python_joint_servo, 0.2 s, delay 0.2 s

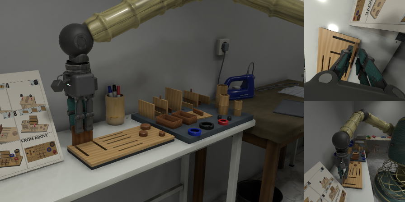R joints 112 -10 61 76 -58 -67 -10, 700 320 75, 0 -1 -100, 99 -11 0, 20. Torso joints 411. Camera 21 766 377, 65 -71 -28, -73 -68 2
arm.servo_j([1.959, -0.175, 1.066, 1.333, -1.017, -1.163, -0.173])
arm.gripper.move(0.020)
torso.move(0.411)

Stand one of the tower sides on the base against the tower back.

arm.servo_j([2.020, -0.114, 1.076, 1.394, -0.988, -1.180, -0.059])
